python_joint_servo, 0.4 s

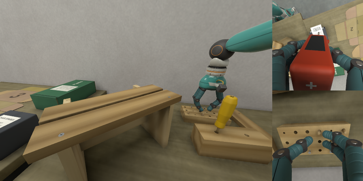R joints 86 54 -91 64 99 -70 -50, 572 -306 839, -1 -1 -100, 22 98 -1, 19, tips 0 -18 145, 12 18 147, -12 17 147. L joints 112 100 -75 92 -66 114 79, 366 447 1203, -4 -4 -100, 55 84 -5, 34, tips 0 24 143, 12 -28 146, -12 -28 146. Torso joints 478. Base. Head 0 22. Camera 201 0 1070, 93 0 -38, 0 -100 0
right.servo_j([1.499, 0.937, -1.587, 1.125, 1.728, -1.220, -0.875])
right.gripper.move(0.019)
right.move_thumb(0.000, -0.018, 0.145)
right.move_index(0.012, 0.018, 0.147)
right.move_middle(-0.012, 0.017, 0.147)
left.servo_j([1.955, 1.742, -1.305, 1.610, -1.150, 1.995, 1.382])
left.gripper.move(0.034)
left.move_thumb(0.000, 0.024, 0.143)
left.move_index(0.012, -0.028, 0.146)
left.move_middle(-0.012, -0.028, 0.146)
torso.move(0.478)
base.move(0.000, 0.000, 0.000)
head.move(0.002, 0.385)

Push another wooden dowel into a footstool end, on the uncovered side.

right.servo_j([1.484, 0.901, -1.621, 1.086, 1.742, -1.179, -0.893])
right.move_thumb(0.000, -0.019, 0.145)
right.move_index(0.012, 0.018, 0.146)
right.move_middle(-0.012, 0.018, 0.147)
left.servo_j([1.957, 1.741, -1.303, 1.609, -1.150, 1.998, 1.383])
left.gripper.move(0.020)
left.move_thumb(0.000, -0.018, 0.118)
left.move_index(0.012, 0.012, 0.128)
left.move_middle(-0.012, 0.012, 0.128)
